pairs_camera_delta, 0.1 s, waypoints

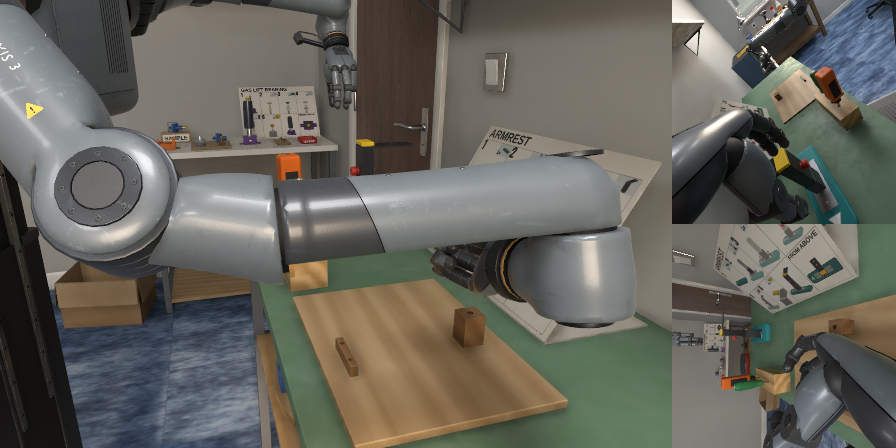R 109 4 584, -73 -34 59, 45 41 79, 30, tips 17 14 108, 27 79 110, 6 44 75, -13 40 66. L 3 -299 1188, 2 96 29, -27 -27 92, 64, tips 17 -6 123, 27 -87 124, 6 -87 125, -13 -40 66. Camera 400, -1 -95 -32

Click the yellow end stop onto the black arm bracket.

done
